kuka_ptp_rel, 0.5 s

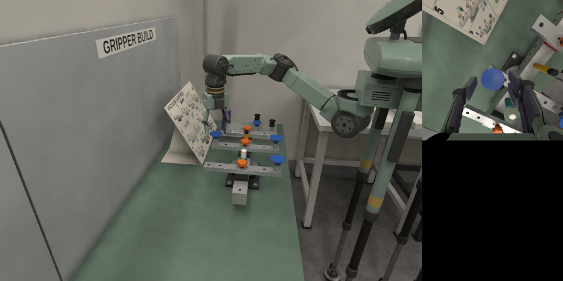R joints 28 116 -83 89 -64 97 114, 711 187 204, 0 0 -100, -76 -65 0, 62. Torso joints 611. Base. Camera 389 1102 644, 31 -84 -45, -94 -35 -1

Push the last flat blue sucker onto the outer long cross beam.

PTP_REL {A1 13.33, A2 -0.38, A3 6.32, A4 6.20, A5 1.38, A6 2.95, A7 -6.17}
GRIP(66.1)
